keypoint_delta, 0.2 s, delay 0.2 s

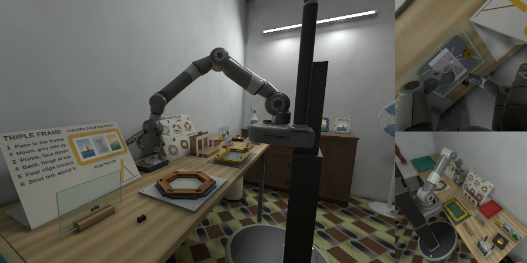R -269 264 976, -22 97 -11, -93 -24 -28, 25, tips 0 -25 158, 30 124 157, 0 23 160, -30 125 157. Base. Camera 361, 0 16 99, 100 0 0

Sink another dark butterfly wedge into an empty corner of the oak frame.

R460520534485499541498500499t500500500i500499500m500500500r500500501 B500500500
